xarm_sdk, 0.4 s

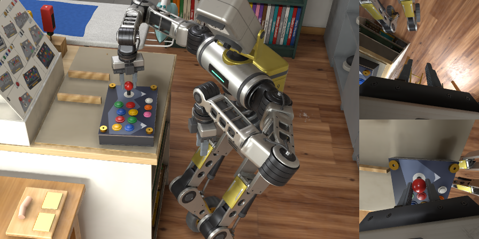R 317 -273 969, 0 0 -100, -97 25 0, 33. L 279 179 1016, 0 0 -100, 29 96 0, 34. Base. Camera 919 1088 2071, -40 -65 -65, -87 49 4
right.set_servo_cartesian([316.9, -273.0, 969.4, 179.9, 0.0, -104.6])
right.set_gripper_position(254)
left.set_servo_cartesian([278.7, 179.0, 1016.4, -180.0, 0.0, 163.3])
left.set_gripper_position(264)
base.move(0.0, 0.0, 0.0)

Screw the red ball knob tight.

right.set_servo_cartesian([317.0, -273.0, 969.5, 179.9, 0.0, -110.6])
right.set_gripper_position(370)
left.set_servo_cartesian([278.7, 179.0, 1016.5, -180.0, 0.0, 163.3])
